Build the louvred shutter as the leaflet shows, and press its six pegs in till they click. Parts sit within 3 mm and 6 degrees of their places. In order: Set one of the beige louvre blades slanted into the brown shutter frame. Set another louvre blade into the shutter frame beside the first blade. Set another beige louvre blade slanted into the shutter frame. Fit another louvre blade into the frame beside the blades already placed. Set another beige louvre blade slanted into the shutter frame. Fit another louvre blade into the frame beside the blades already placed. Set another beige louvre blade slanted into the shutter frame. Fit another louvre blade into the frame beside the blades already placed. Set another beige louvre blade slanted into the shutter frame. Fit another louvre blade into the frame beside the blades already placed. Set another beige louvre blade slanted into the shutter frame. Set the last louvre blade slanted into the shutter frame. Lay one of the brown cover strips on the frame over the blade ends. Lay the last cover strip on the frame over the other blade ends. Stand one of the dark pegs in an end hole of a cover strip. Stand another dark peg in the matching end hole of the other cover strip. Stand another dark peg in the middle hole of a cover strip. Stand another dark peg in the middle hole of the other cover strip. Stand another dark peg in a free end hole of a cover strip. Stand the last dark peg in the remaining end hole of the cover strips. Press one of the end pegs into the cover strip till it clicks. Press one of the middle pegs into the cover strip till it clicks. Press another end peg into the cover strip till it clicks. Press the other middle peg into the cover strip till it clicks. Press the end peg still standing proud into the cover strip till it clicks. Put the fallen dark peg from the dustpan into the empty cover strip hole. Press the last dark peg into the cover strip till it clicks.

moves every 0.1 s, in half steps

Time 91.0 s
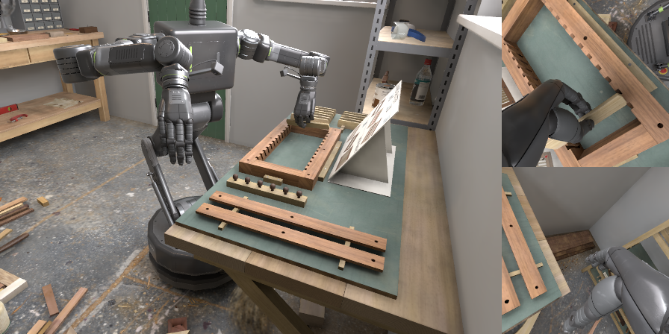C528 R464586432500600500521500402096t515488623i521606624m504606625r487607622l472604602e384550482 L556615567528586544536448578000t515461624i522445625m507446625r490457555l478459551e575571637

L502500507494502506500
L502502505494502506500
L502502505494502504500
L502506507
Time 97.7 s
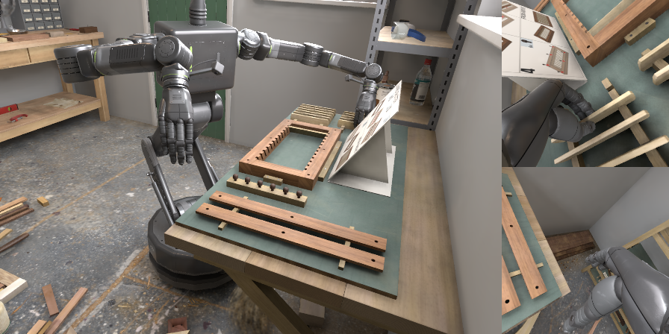C528 R464586432500600500521500402096t515488623i521606624m504606625r487607622l472604602e385550482 L622626599504599509539490591005t515464625i524444626m506444625r491460566l479461560e571565658

Lt502480493i498510496m500506497r500500498l500500499
Lt504464483i496518493m499513492r500500497l500500497
L497492501t507456473i494524488m498520487
L497470501t506458474i493525487r500500497l501500497
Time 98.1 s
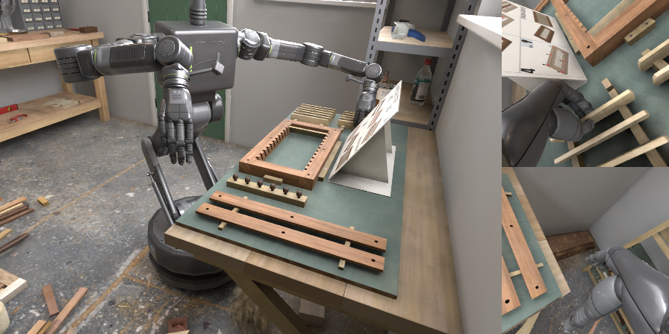C528 R464586432500600500521500402096t515488623i521606624m504606625r487607622l472604602e385550482 L622625599504599510539490591000t515460624i524445626m506444625r491460563l479461557e570565658

L494444500r500500497
L472428496503500497500m498520488l500500498
L443426493508502496500r499500497l500500498
L414448487511502493500
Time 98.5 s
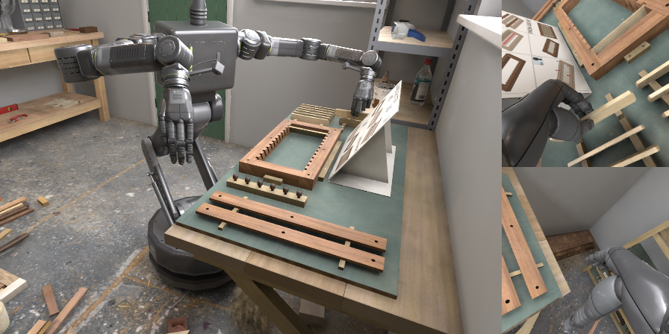C528 R464586433500600500521500402096t515488623i521606624m504606625r487607622l472604602e385550482 L615611598506599513539486591000t515460624i524445626m507444625r490460560l479460554e569559663

L393478480511502493500t507459475r500499497l500499498
L385496471513502492500
L387496459513500492500
L394496446516502491500r499499498l500499498
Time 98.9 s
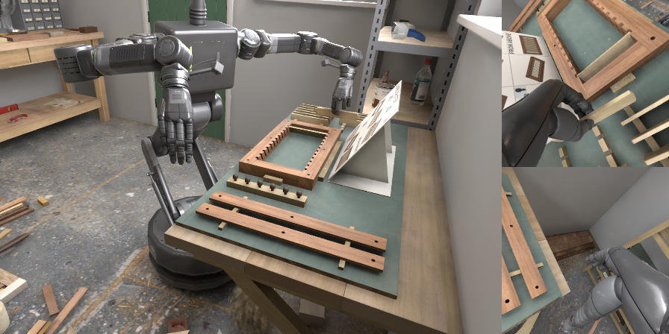C528 R464586433500600500520500402096t515488623i521606624m504606625r487607622l472604602e385550482 L592610592513597523539474588000t515460624i524445626m507444625r491459558l479459553e565554670

L400498434516502491500
L409498422516502491500
L415498415516500491500r500498499e537552411
L418498412516500491500
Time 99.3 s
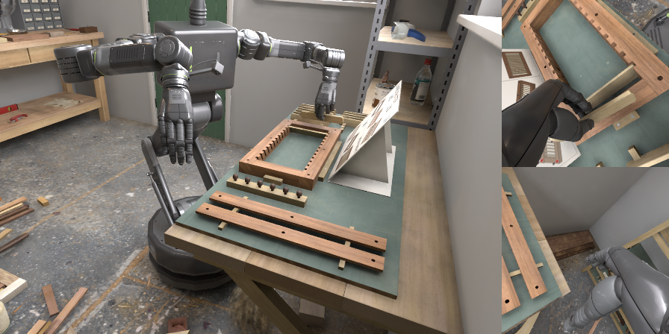C528 R464586432500600500520500402096t515488623i521606624m504606625r487607622l472604602e385550482 L574610576520592534537461584000t515460624i524445626m507444625r490458556l478459551e571562658

L418498412516502491500
L418502414516502491500
L424504421517502489500
L446516447513502492500
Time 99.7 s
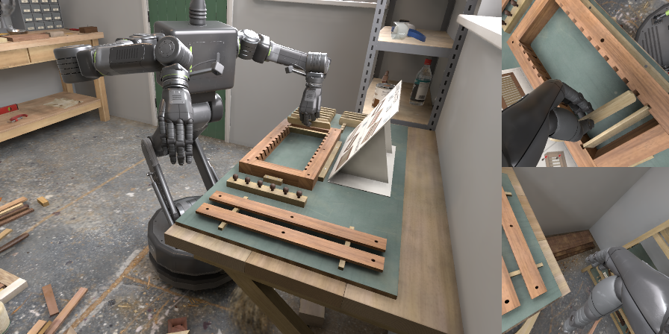C528 R464586432500600500521500402096t515488623i521606624m504606625r487607622l472604602e385550482 L558611559527586544536449578000t515460624i524445626m507444625r490457556l478459551e575572631

L475526481508500496500
L491522501503500499500
hold
hold
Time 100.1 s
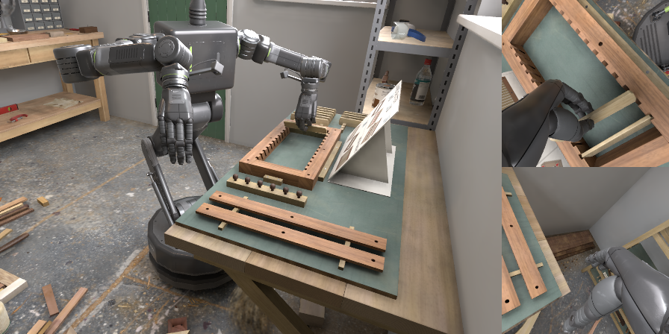C528 R464586433500600500521500402096t515488623i521606624m504606625r487607622l472604602e384550482 L556614558528584546535446577000t515460624i524445626m507444625r490457556l478459551e575574626

hold
hold
L501500503501498498500
L503500503503494499500
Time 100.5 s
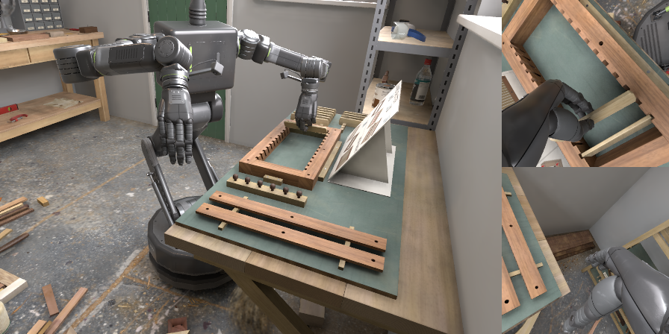C528 R464586432500600500520500402096t515488623i521606624m504606625r487607622l472604602e384550482 L557615558528584546534446577000t515460624i524445626m507444625r490457556l478459551e575574626

L504502506503494499500
L504502506503494499500
L503508510
L502512511
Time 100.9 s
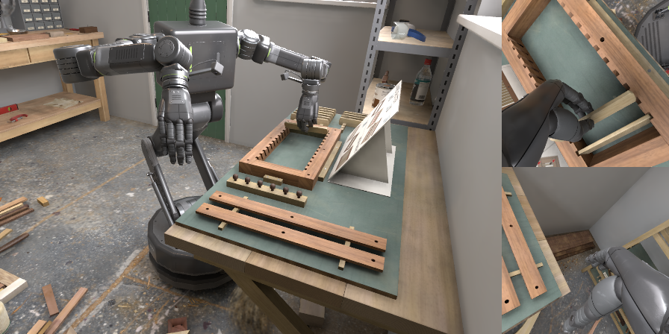C528 R464586432500600500521500402096t515488623i521606624m504606625r487607622l472604602e384550482 L558616559527583549531445577000t515460624i524445626m507444625r490457556l478459551e575575626

L504516514
L504516514
L501512511
L499508508501498503500
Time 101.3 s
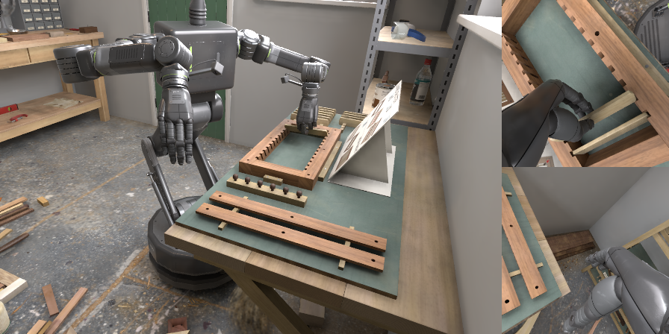C528 R464586432500600500521500402096t515488623i521606624m504606625r487607622l472604602e384550482 L558619562527583549531445577000t515460624i524445626m507444625r490457556l478459551e574575629

L502506507502496505500
L504508508502494507500
L505512510502494507500
L506518513502496505500
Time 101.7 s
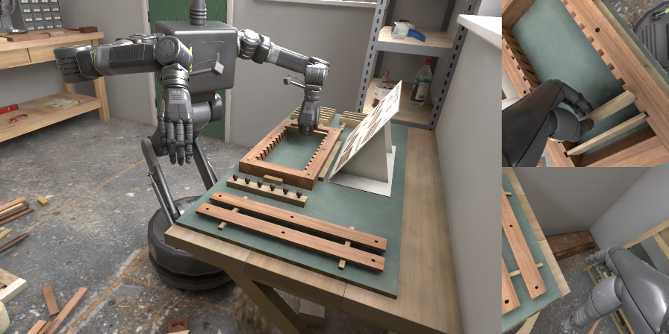C528 R464586432500600500521500402096t515488623i521606624m504606625r487607622l472604602e384550482 L559622563521583551530445577000t515460624i524445626m507444625r490457556l478459551e574576631

L507522515
L507522517
hold
L501502504
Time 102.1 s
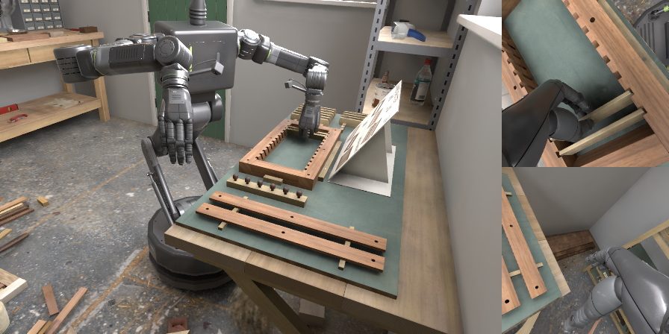C528 R464586432500600500520500402096t515488623i521606624m504606625r487607622l472604602e384550482 L560625565521583552531444577000t515460624i524445626m507444625r490457556l478459551e574577634

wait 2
Lt504478490i497513494m499511494
Lt499500500i500501500m500501500
Lt500501500i500499500m500499500
Lt500501500i499498500m500498500
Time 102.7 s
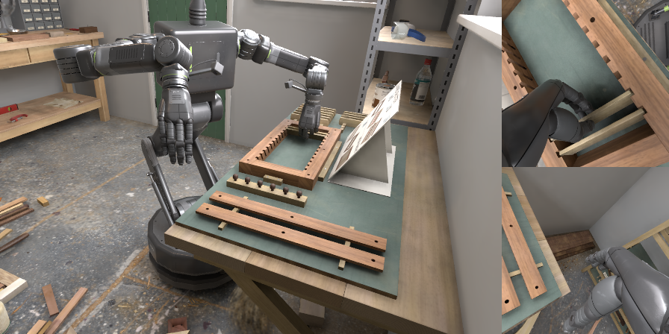C528 R464586432500600500520500402096t515488623i521606624m504606625r487607622l472604602e384550482 L560625565521583552530444577003t515462624i525444626m507443625r490457556l478459551e574577634

Lt500501499i499498499m500498499
Lt500502500i500498500m500498500
Lt500509500i500491500m500492500r500501504l500500502
Lt500511500i500489499m500489500l500501503
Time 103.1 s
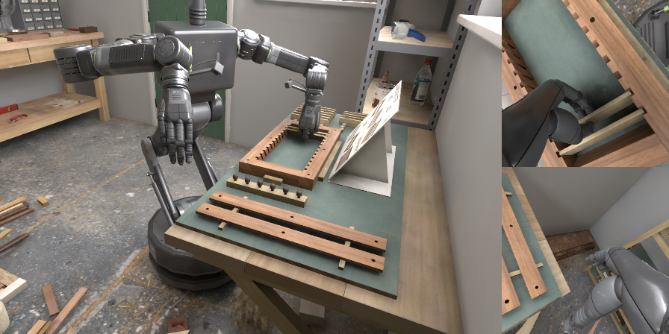C528 R464586432500600500521500402096t515488623i521606624m504606625r487607622l472604602e384550482 L560625566521583552530444577011t515466624i524440626m507439625r490458557l478459551e574577634

Lt500509500i499492499m499492500r500502507l501502506
hold
Lr500500503l500500503
Lt500502500r500500502l500500502
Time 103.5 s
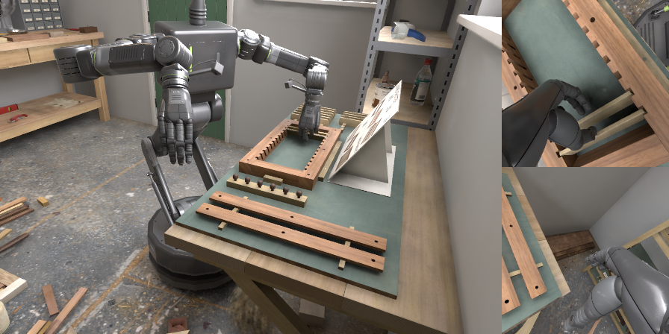C528 R464586432500600500521500402096t515488623i521606624m504606625r487607622l472604602e384550482 L560625565521583552530444577026t515473624i523432625m506431625r490459564l478460558e574577634

Lt500502500r500500502l500500502
Lt500503500
L498488495t500503501r500500502
L493468483
L508454488497500503500t500500501
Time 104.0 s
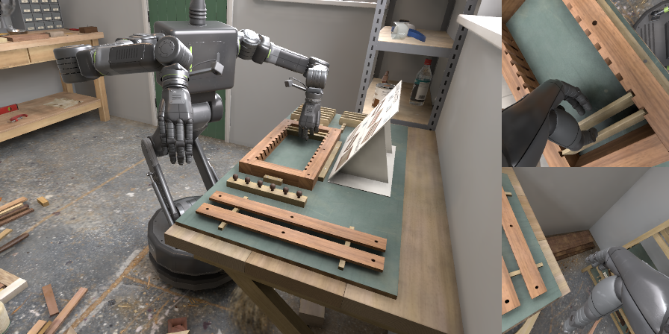C528 R464586432500600500521500402096t515488623i521606624m504606625r487607622l472604602e384550482 L560624565521583552530444577029t515476624i523432625m506431625r490459566l478460559e574576632

L540452512490500505500t500499500
L571462539485500506500
L585476559483502507500
L591490568483502507500
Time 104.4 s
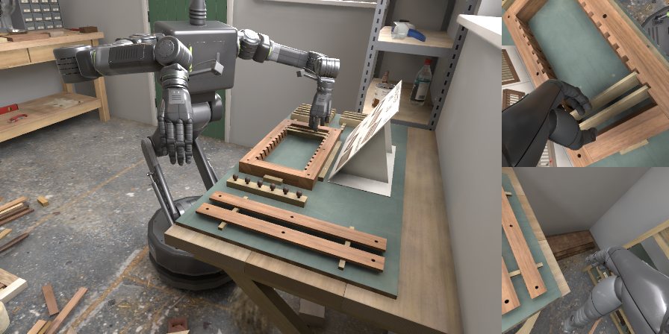C528 R464586432500600500521500402096t515488623i521606624m504606625r487607622l472604602e384550482 L569616568518587546532451581028t515475625i523432625m506431625r490459566l478460559e574570643

L593494568485500506500
L592494566485500506500
L590494565483502507500
L591494568483502507500
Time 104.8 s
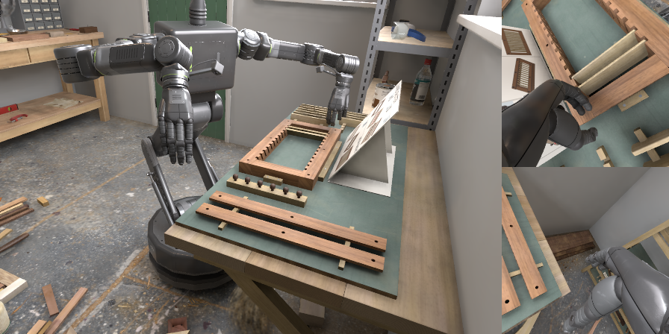C528 R464586432500600500520500402096t515488623i521606624m504606625r487607622l472604602e385550482 L591615583513593534536464586028t515475625i523432625m506431625r490459566l478460559e571563658

L590494569483502505500
L591494568483502505500
L591492568483500505500
L589496567485500506500
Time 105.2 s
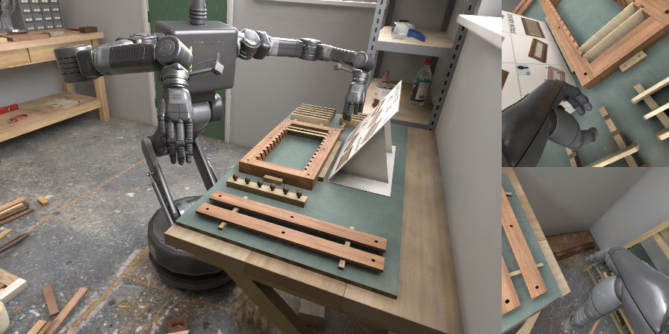C528 R464586433500600500521500402096t515488623i521606624m504606625r487607622l472604602e385550482 L610614596509597522537477590028t515475625i523432625m506431625r490459566l478460559e568560664

L588498564485502506500
L571510552488502504500e510514476
L542526531493502502500e507510481
L516528514
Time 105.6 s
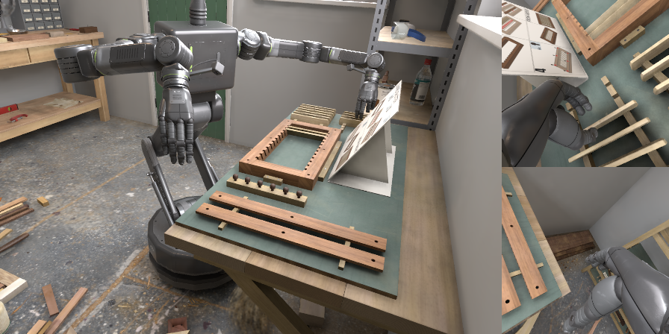C528 R464586433500600500521500402096t515488623i521606624m504606625r487607622l472604602e385550482 L625617606505599513539486591028t515475625i523432625m506431625r490459566l478460559e570562660

L502514505500500500500
hold
hold
hold
hold
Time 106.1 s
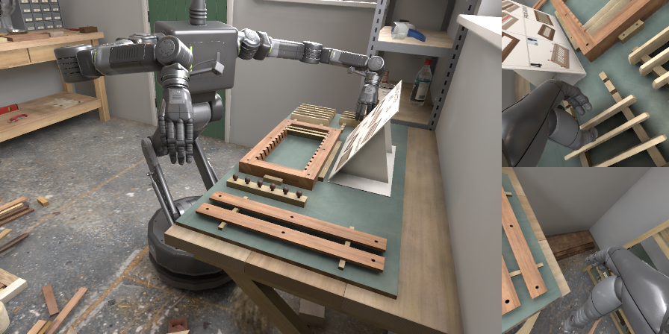C528 R464586433500600500520500402096t515488623i521606624m504606625r487607622l472604602e385550482 L625619607505599513539486591028t515475625i523432625m506431625r490459566l478460559e570563660

hold
L496496499
hold
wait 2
L497510501t500494500i500503501m500504501
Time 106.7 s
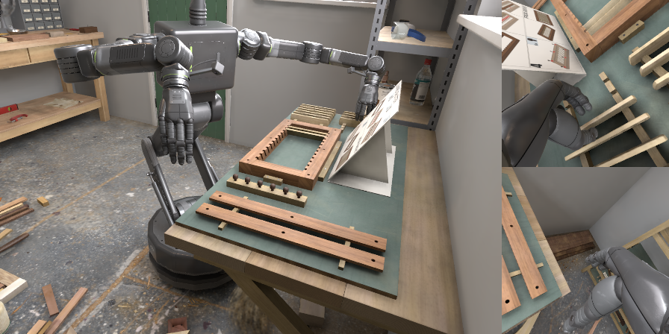C528 R464586433500600500521500402096t515488623i521606624m504606625r487607622l472604602e385550482 L625619607505599513539486591028t515475625i523432625m506431625r490459566l478460559e570563660

L497522501
L497528501t500494500i500505500m500505500
L497524501t500495500i500507500m500506500
L498514499t500495500i500506500m500506500
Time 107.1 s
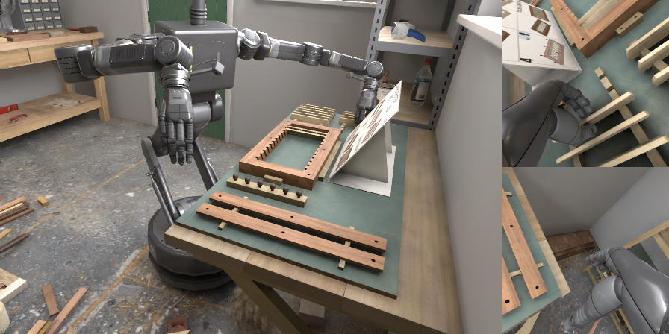C528 R464586433500600500521500402096t515488623i521606624m504606625r487607622l472604602e385550482 L625625607505599513539486591014t515468625i524438626m506438626r490459566l478460559e570564659

Lt500495500i500506500m500506500
Lt500495500i500507500m500506500
L497496501t500495500i500506500m500506500
Li500507499m500506499
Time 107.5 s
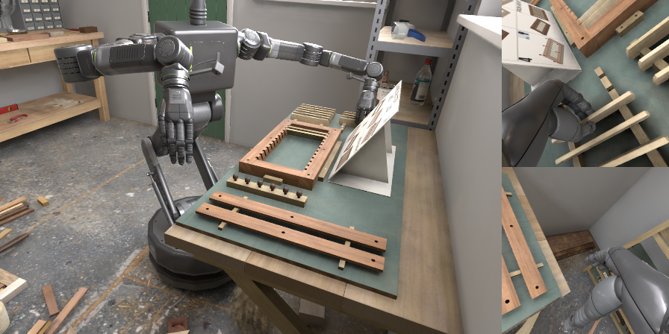C528 R464586433500600500521500402096t515488623i521606624m504606625r487607622l472604602e385550482 L625625607505599513539486591004t515464625i524445626m506445626r490459566l478460559e570565659

Lt501490496i499506497m500504497r500500499
Lt503472487i497512494m499511493r500500497l501500498
Lt506459476i495519490m499518488
Lt506457474i494522489m499520488r500500497l501500497
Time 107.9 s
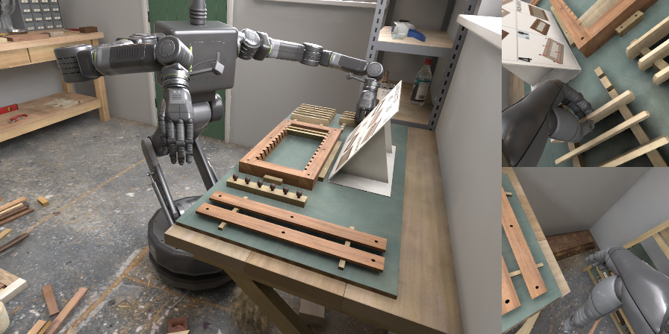C528 R464586432500600500520500402096t515488623i521606624m504606625r487607622l472604602e385550482 L625625607505599513539486591001t515461624i524445626m505445625r490459564l479460557e570565659

L497492501t506459475i495523488m499521487r500500497
L497470501r500500497l500500498
L494444500r500500497l500500498
L473428493503500497500r500500497l500500498
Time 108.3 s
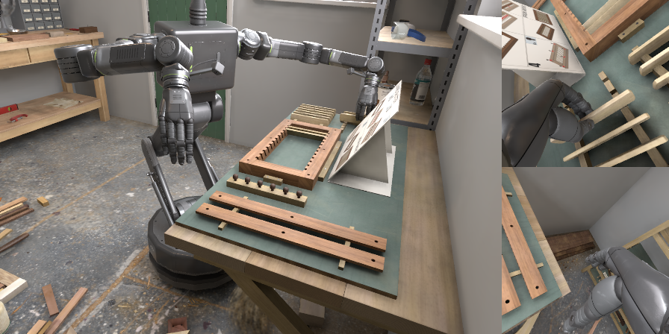C528 R464586433500600500521500402096t515488623i521606624m504606625r487607622l472604602e385550482 L625618607505599513539486591000t515460624i523445626m506445625r490460560l479460555e570563660

L445428481506500496500
L417450471506502494500r500499497l500499498
L397476462508502494500
L387494454510502495500
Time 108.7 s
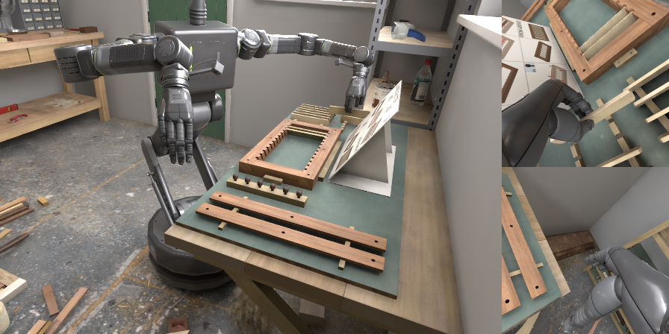C528 R464586433500600500521500402096t515488623i521606624m504606625r487607622l472604602e385550482 L607610600510598519539479590000t515460624i523445626m506445625r490459557l479459552e566555669

L389496449510500495500r499499499l500499499
L394498440511500493500
L401496432511502493500
L409498422513502494500r500499499l500499499
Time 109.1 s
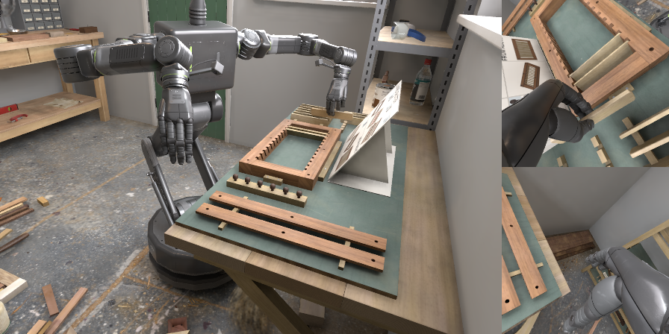C528 R464586433500600500520500402096t515488623i521606624m504606625r487607622l472604602e385550482 L586610588515595527539469587000t515460624i523445626m506445625r490458557l478458552e566555669

L417498416513502492500e534552425
L419498410513502492500
L420498409513502492500
L421500409513500492500
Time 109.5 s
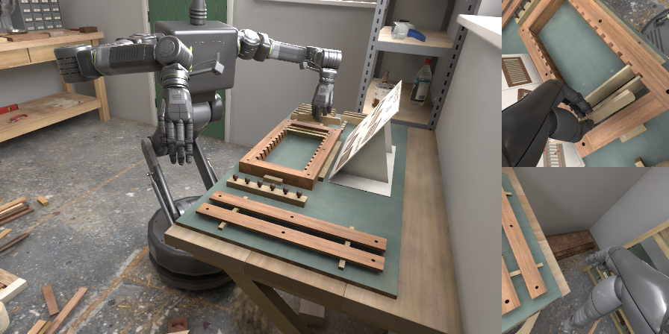C528 R464586432500600500521500402096t515488623i521606624m504606625r487607622l472604602e385550482 L570610570521591536537458583000t515460624i523445626m506445625r490457556l478458551e573567650

L421498409513500492500
L423498410514502490500
L427502418511502491500
L449516446509502493500
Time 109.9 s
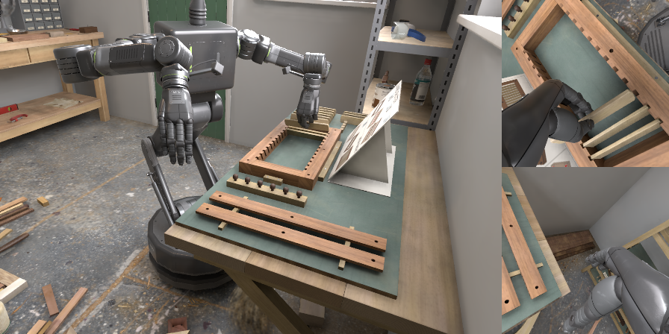C528 R464586432500600500521500402096t515488623i521606624m504606625r487607622l472604602e384550482 L555610552527586544535449578000t515460624i523445626m506445625r490457556l478458551e574575622

L474528478
L492522499503500499500
hold
hold
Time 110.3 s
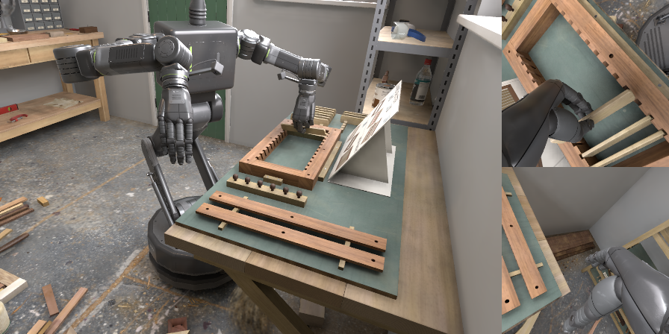C528 R464586432500600500521500402096t515488623i521606624m504606625r487607622l472604602e384550482 L553614551528584546535447577000t515460624i523445626m506445625r490457556l478458551e573577617

hold
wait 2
L501498503
L501500503
L501500503
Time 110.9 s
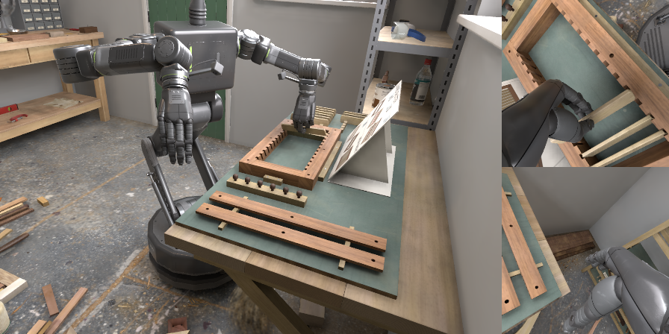C528 R464586432500600500521500402096t515488623i521606624m504606625r487607622l472604602e384550482 L553614551528584546535447577000t515460624i523445626m506445625r490457556l478458551e573577618

hold
hold
L501500504503500499500
L502502505
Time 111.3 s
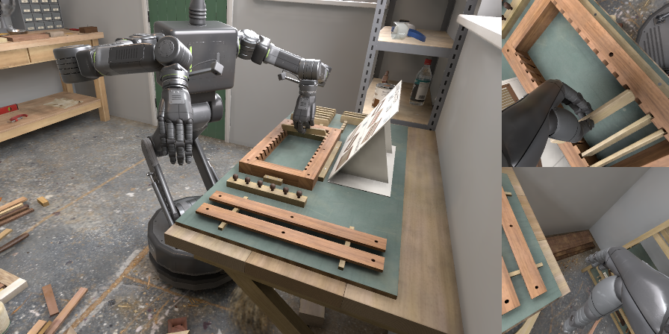C528 R464586432500600500521500402096t515488623i521606624m504606625r487607622l472604602e384550482 L554615551528584547534446577000t515460624i523445626m506445625r490457556l478458551e573577618

L502502505504500499500
L502502505504498499500
L502506507
L502512511
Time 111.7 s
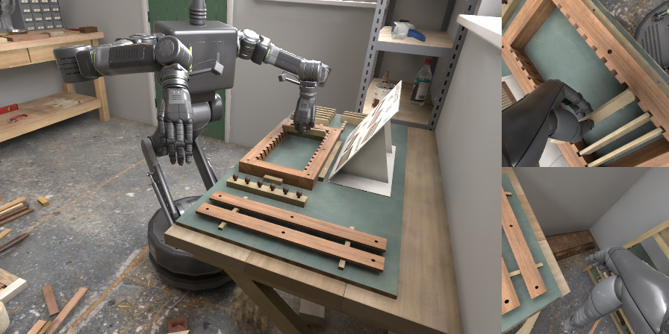C528 R464586432500600500521500402096t515488623i521606624m504606625r487607622l472604602e384550482 L554616552528583549534444576000t515460624i523445626m506445625r490457556l478458551e573577618

L504516514
L504516514t506461476
L501512511502500501500
L499508508501498503500
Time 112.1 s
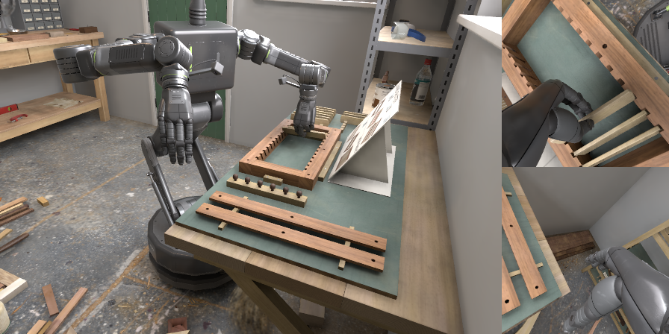C528 R464586432500600500521500402096t515488623i521606624m504606625r487607622l472604602e384550482 L555619554528582549534443575000t515460624i523445626m506445625r490457556l478458551e573578620

L502506507502496505500
L504508508502494507500
L505512510502496507500
L508518513502496505500
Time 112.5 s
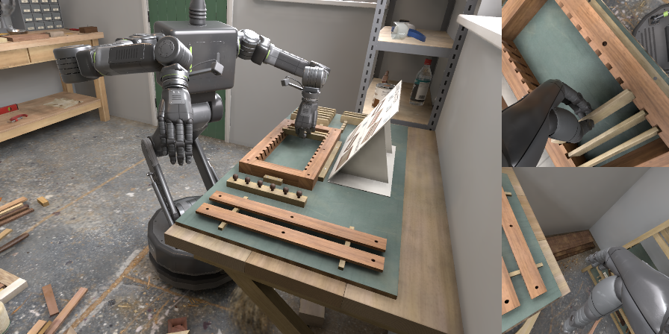C528 R464586432500600500521500402096t515488623i521606624m504606625r487607622l472604602e384550482 L556622556523583551534444576000t515460624i523445626m506445625r490457556l478458551e573579622

L507522517
L507520517
L502512511
hold
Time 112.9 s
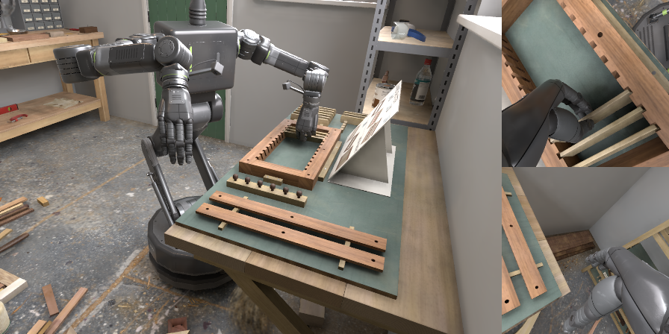C528 R464586432500600500521500402096t515488623i521606624m504606625r487607622l472604602e384550482 L557625558522583552534444575000t515460624i523445626m506445625r490457556l478458551e573580625

hold
hold
Lt503478491i498512495m499512494
Lt500499500i500501500m500501500
Lt500501500i500499500m500499500
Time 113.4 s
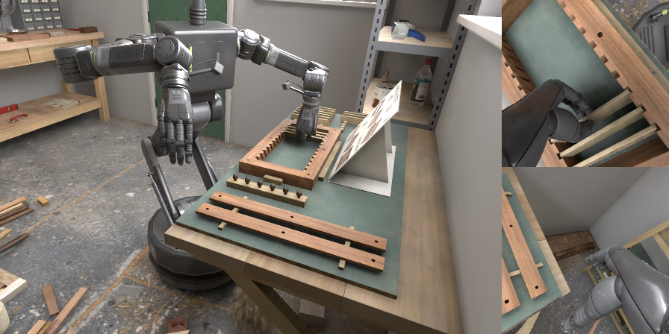C528 R464586432500600500520500402096t515488623i521606624m504606625r487607622l472604602e384550482 L557625558522583552534444575003t515462624i523444626m507444626r490457556l478458551e573580625

Lt500501500i500498500m500499500
L501498503t500501499i499498499m500498499
Lt500502499i499498499m500498499
L499498502499500502500t500509500i500493500m500492500r500500503l501502502
